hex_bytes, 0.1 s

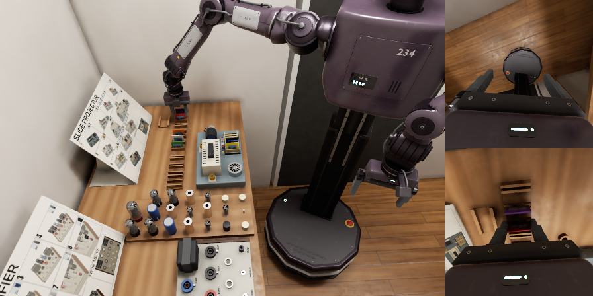R -238 817 1005, 0 100 0, 100 0 4, 49. L 410 667 424, 0 100 0, -93 0 37, 110. Base. Camera 864, -3 73 69, 100 4 0

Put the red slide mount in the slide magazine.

8008007D3800800800A82800800800800800800000800800800
